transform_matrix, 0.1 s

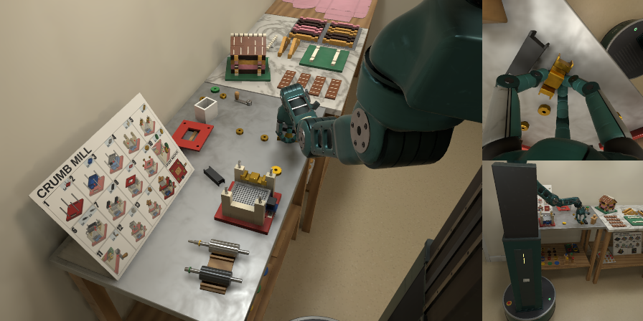R 347 -526 878, 0 -4 -100, -22 97 -4, 15, tips 0 -34 152, 5 3 153, -6 4 153. Base. Camera 130 437 1700, 28 -67 -69, -92 -38 0
matrix: -0.975 -0.222 0.001 0.347 -0.222 0.974 -0.040 -0.526 0.008 -0.039 -0.999 0.878; gripper: 0.015; thumb: 0.000 -0.034 0.152; index: 0.005 0.003 0.153; middle: -0.006 0.004 0.153
base: 0.000 0.000 0.000

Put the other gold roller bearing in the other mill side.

matrix: -0.975 -0.222 0.002 0.348 -0.222 0.974 -0.043 -0.527 0.007 -0.042 -0.999 0.880; gripper: 0.018; thumb: 0.000 -0.023 0.149; index: -0.014 -0.008 0.140; middle: 0.011 -0.007 0.140
